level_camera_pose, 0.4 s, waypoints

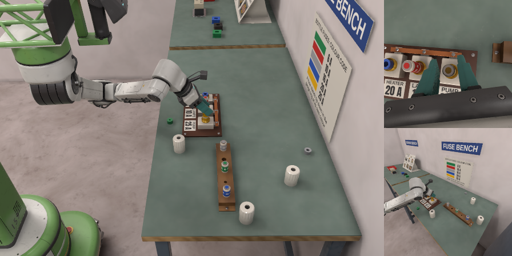R 25 781 1018, 59 79 15, 24 0 -97, 34. Base. Camera 871, -2 65 76, 100 4 0
R506695504559579515524500403034 B500500500

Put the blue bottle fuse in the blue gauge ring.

R510685491563577506510499401037
